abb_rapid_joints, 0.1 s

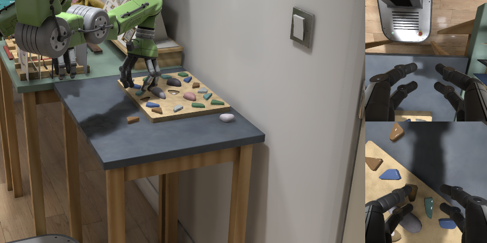R joints -37 4 70 21 121 144 29, 420 50 54, -21 -19 -96, -64 77 -1, 46, tips 18 -31 146, 18 31 147, -18 32 146, -18 -32 146. L joints -5 -59 42 133 62 -150 -23, 221 188 74, 3 0 -100, 0 100 0, 30, tips 18 23 147, 18 -23 146, -18 -23 147, -18 23 146. Torso joints 700. Base. Camera -178 -1640 757, 37 83 -42, 92 -40 2
T_ROB_R: MoveAbsJ [-36.8,3.5,70.2,21.2,121.4,144.3,29.3], vmax, fine, tool0;
T_ROB_R: g_MoveTo 46.2;
T_ROB_R: Set_thumb [18.4,-31.1,146.4];
T_ROB_R: Set_index [18.4,31.1,146.7];
T_ROB_R: Set_middle [-18.4,32.3,146.1];
T_ROB_R: Set_ring [-18.4,-32.2,146.2];
T_ROB_L: MoveAbsJ [-4.8,-58.8,41.6,132.6,61.9,-150.2,-23.1], vmax, fine, tool0;
T_ROB_L: g_MoveTo 29.9;
T_ROB_L: Set_thumb [18.4,22.8,146.6];
T_ROB_L: Set_index [18.4,-23.1,146.4];
T_ROB_L: Set_middle [-18.4,-23.0,146.6];
T_ROB_L: Set_ring [-18.4,22.8,146.3];
Set_torso [700.3];
Set_base [0.0,0.0,0.0];

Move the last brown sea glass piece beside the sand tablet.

T_ROB_R: MoveAbsJ [-34.0,-15.5,79.6,36.8,124.8,140.7,32.8], vmax, fine, tool0;
T_ROB_R: g_MoveTo 46.4;
T_ROB_R: Set_thumb [18.4,-31.2,146.3];
T_ROB_R: Set_index [18.4,31.2,146.6];
T_ROB_R: Set_middle [-18.4,31.5,146.1];
T_ROB_R: Set_ring [-18.4,-31.4,146.2];
T_ROB_L: MoveAbsJ [-5.0,-58.9,41.5,132.7,61.7,-150.1,-23.0], vmax, fine, tool0;
T_ROB_L: g_MoveTo 29.6;
T_ROB_L: Set_thumb [18.4,22.5,145.8];
T_ROB_L: Set_index [18.4,-23.3,146.3];
T_ROB_L: Set_middle [-18.4,-22.3,146.5];
T_ROB_L: Set_ring [-18.4,22.6,146.1];
Set_base [-0.1,-0.1,0.0];
